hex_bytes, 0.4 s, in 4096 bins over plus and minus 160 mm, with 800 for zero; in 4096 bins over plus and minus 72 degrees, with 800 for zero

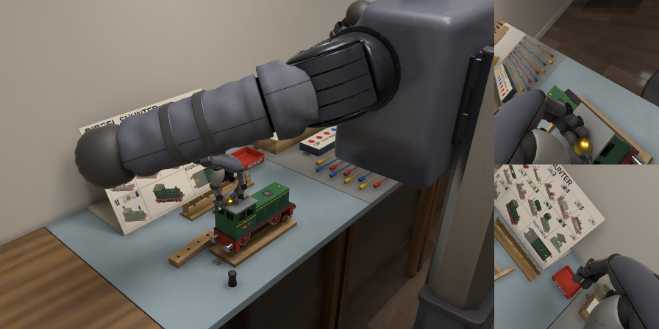R 182 442 1260, 0 100 0, -93 0 37, 78, tips 15 0 124, 24 93 126, 7 93 126, -10 40 66, -21 39 59. L -41 608 951, 2 100 1, -88 2 -47, 15, tips 15 -30 124, 24 -61 125, 6 -60 125, -10 -40 60, -21 -40 55. Base. Camera 774, 0 48 88, 100 0 0

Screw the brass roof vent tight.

8008008008008008003018008008008008008008008008008008008008008008007F580A80A7F781ACC4FFD8027BF7F47FA8158008008187FD8027F47DE7F57F97DE800800800
